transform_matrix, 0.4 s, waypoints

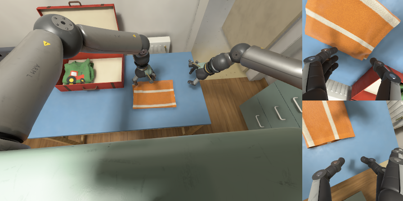R 581 -285 132, 32 30 -90, 93 -26 25, 40, tips 0 -29 145, 23 98 133, 0 28 146, -23 103 129. L 599 -3 110, 12 -2 -99, -39 92 -6, 82, tips 0 55 145, 23 -46 147, 0 -45 147, -23 -45 147. Base. Head -5 64. Camera 118 -8 804, 43 -3 -90, -8 -100 0
right matrix: 0.157 0.933 0.325 0.581 0.919 -0.259 0.299 -0.285 0.363 0.251 -0.897 0.132; gripper: 0.040; thumb: 0.000 -0.029 0.145; index: 0.023 0.098 0.133; middle: 0.000 0.028 0.146; ring: -0.023 0.103 0.129
left matrix: -0.914 -0.389 0.120 0.599 -0.393 0.919 -0.017 -0.003 -0.104 -0.063 -0.993 0.110; gripper: 0.082; thumb: 0.000 0.055 0.145; index: 0.023 -0.046 0.147; middle: 0.000 -0.045 0.147; ring: -0.023 -0.045 0.147
base: 0.000 0.000 0.000
head: -0.083 1.115

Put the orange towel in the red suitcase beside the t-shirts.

right matrix: 0.157 0.933 0.325 0.580 0.919 -0.259 0.299 -0.285 0.363 0.252 -0.897 0.132; gripper: 0.041; index: 0.023 0.102 0.129
left matrix: -0.960 -0.259 0.103 0.581 -0.261 0.965 -0.005 -0.023 -0.098 -0.031 -0.995 0.107; gripper: 0.059; thumb: 0.000 0.041 0.145; index: 0.023 -0.035 0.147; middle: 0.000 -0.035 0.147; ring: -0.023 -0.036 0.147
